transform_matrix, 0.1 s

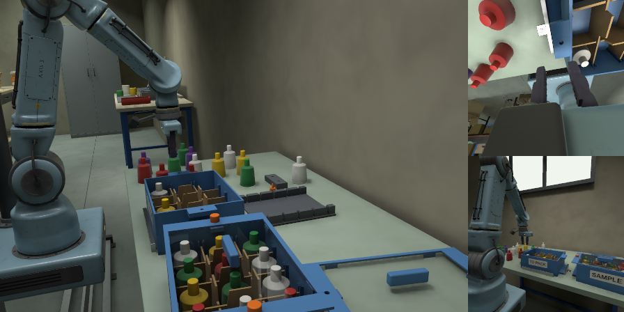R 388 70 153, 0 -1 -100, 0 -100 1, 30. Base. Camera 253 -996 401, 27 93 -25, 95 -29 -4
matrix: 1.000 -0.001 0.003 0.388 -0.001 -1.000 -0.012 0.070 0.003 0.012 -1.000 0.153; gripper: 0.030
base: 0.000 0.000 0.000

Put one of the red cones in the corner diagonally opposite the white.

matrix: 1.000 -0.001 0.006 0.418 -0.001 -1.000 -0.004 0.111 0.006 0.004 -1.000 0.139
